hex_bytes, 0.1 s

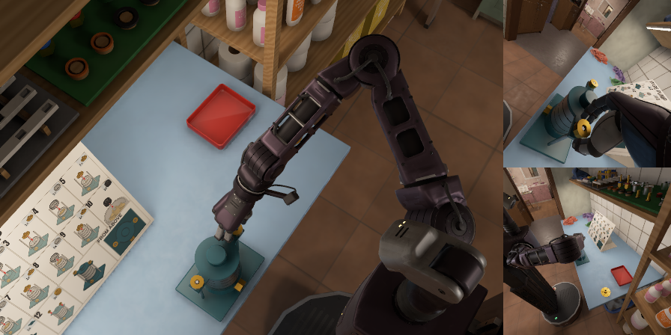R -27 1131 365, 0 100 1, -70 1 -72, 32, tips 13 17 105, 20 61 106, 6 62 106, -9 34 52, -18 33 48. Base. Camera 1305, 1 91 41, 100 -1 0

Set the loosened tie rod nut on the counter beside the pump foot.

80D8017FE80D80F9739A18008008008008008008008008008017FF816800800800800800800
